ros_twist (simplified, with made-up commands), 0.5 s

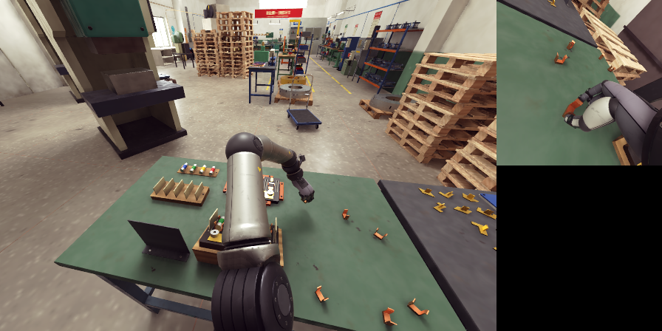R -93 -596 910, -13 -15 -98, -68 73 -2, 12, tips 13 22 105, 14 56 106, 6 37 53, -8 35 47. Base. Head -80 38. Camera 64 -88 1457, 14 -78 -62, -98 -17 0

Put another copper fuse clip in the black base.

twist: {linear: {x: 0.169, y: -0.124, z: 0.029}, angular: {x: -0.20, y: -0.01, z: 0.91}}
gripper: {position: 0.000}
thumb: {thumb_x: 0.000, thumb_y: 0.000, thumb_z: 0.000}
index: {index_x: 0.000, index_y: 0.000, index_z: 0.000}
middle: {middle_x: 0.000, middle_y: 0.000, middle_z: 0.000}
ring: {ring_x: 0.000, ring_y: 0.000, ring_z: 0.000}
cmd_vel: {linear: {x: 0.000, y: 0.000}, angular: {z: 0.000}}
head: {pan: 0.00, tilt: 0.00}
